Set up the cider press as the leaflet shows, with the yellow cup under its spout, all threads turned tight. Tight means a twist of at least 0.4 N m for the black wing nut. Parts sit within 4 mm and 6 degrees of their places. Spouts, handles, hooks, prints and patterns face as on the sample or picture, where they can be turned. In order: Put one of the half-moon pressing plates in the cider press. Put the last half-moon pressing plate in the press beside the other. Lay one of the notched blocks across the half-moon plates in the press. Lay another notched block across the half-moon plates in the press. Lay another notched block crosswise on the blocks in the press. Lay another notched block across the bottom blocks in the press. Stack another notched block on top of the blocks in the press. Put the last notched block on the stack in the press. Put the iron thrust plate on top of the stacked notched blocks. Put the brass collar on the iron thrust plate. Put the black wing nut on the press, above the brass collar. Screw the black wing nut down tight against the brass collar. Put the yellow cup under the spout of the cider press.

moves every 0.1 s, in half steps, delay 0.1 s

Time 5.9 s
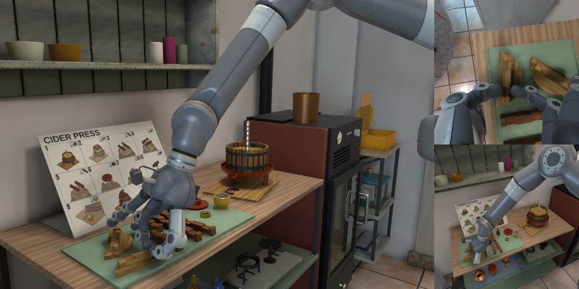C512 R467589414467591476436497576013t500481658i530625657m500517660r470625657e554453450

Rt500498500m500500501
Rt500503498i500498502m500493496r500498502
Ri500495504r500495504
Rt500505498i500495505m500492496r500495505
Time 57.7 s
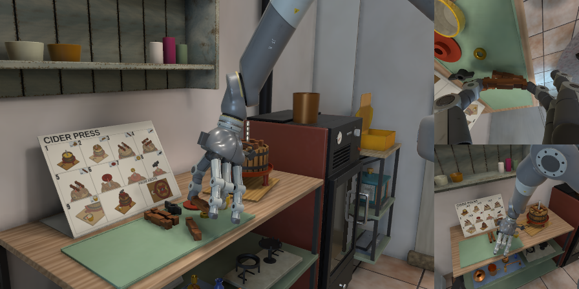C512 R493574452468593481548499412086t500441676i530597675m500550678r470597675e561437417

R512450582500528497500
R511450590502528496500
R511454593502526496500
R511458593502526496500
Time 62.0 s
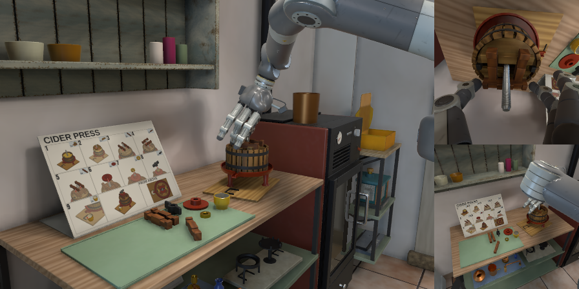C512 R520553541464592515458498409102t500434676i530605671m500560678r470605671e547464435

R500498500t500502500i500515489r500513490
Rt500502500r500509493
R499486498i500505496
R495466497500496500500i500503498r500503497
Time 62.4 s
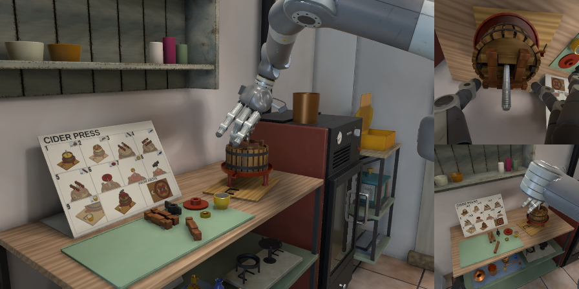C512 R520552541464592515458498409105t500434676i530622659m500563678r470623658e547464435

R480458483500490500500m500497500
R461466460500482500500t500506500i500497502m500489500r500499501
R444480437501478502500t500503500i500499500m500495500r500503497e503486461
R439494423500478500500t500501500i500501499m500502500r500505496e501494449
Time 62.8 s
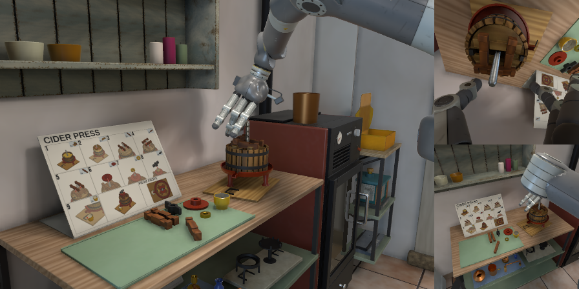C512 R514544535463592511468498405097t500437676i530622659m500557678r470620661e549459432

R440506414500478500500e502498443
R446512409500480500500e503500442
R453518406500482500500e503502439
R458524405500484500500
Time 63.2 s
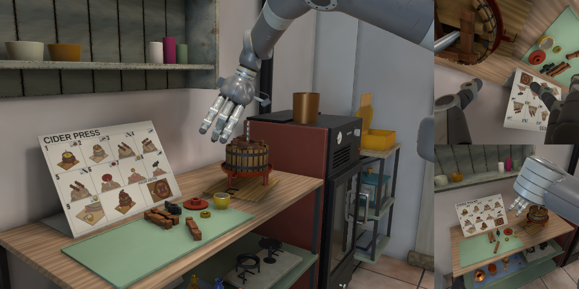C512 R501546515461592506483499401101t500437676i530625657m500561678r470624657e549458420

R463528405499484498500
R468530404499484498500
R472532403499484498500
R476536402499484498500e512514440
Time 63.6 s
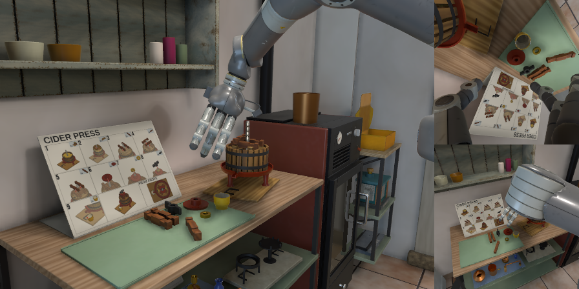C512 R493552494462592501495499400101t500437676i530624657m500561678r470625657e551459406

R481540403500484500500e512520440
R483542404500484500500
R486544404500484500500
R487546405499482498500
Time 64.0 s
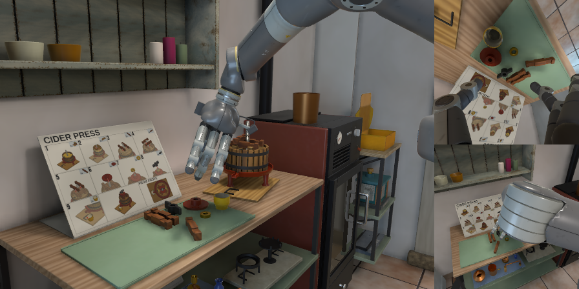C512 R488563469462593496509499400101t500437676i530624657m500561678r470625657e555463389

R493550409499480498500
R495554415500480500500e513524457
R499552428500482500500e510526465
R501546446498484501500e504522480
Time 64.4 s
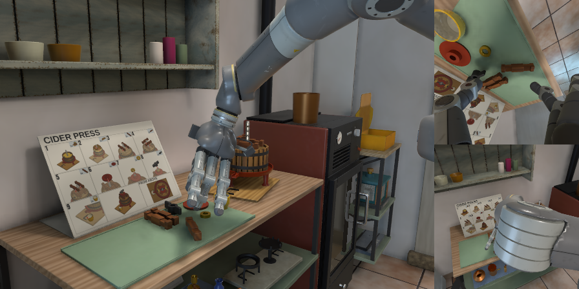C512 R487574450464593490524499403101t500437676i530624657m500561678r470625657e558468380

R501530467498488501500
R502512487
hold
hold
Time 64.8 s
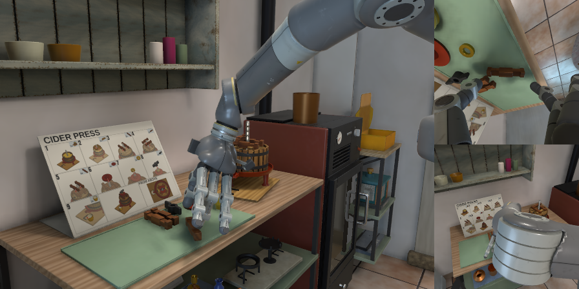C512 R487578446464593488529499404101t500437676i530624657m500561678r470625657e558470379

hold
hold
R498518501
R498536501t500504500m500495500
R498540501t500505500
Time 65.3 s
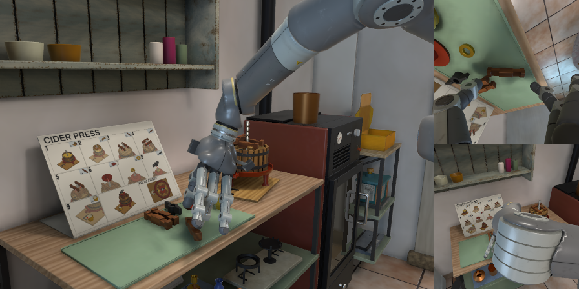C512 R487580446464593488529499404101t500437676i530624657m500561678r470625657e557471379

R500534500500498500500m500495500
R502520499m500495500
R500506500t500502500m500495500
Rt500502500m500495500
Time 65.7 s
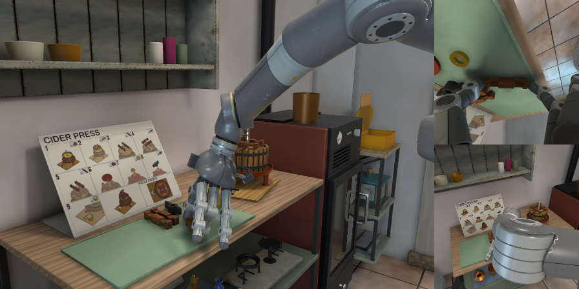C512 R487587446465593488530499405091t500441676i530624657m500556678r470625657e556475380

Rt500501500m500495500r500499501
Rt500507500i500495504m500487500r500496504
Rt500514500i500493506m500478498r500493506
Rt500515499i500493506m500478497r500491507
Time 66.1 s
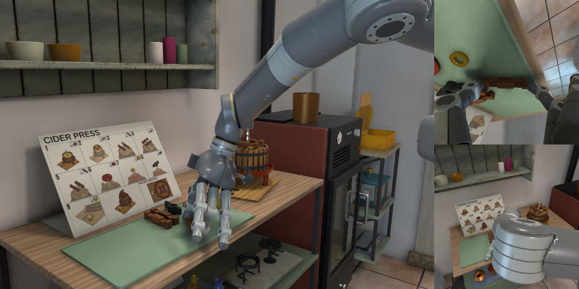C512 R487587446465593488530499405088t500441676i530622659m500552678r470623659e556475380

Rt500518499i500492506m500476497r500491507
R500492500i500492506r500494505
R500484500i500492506r500497502
R500472500i500492505
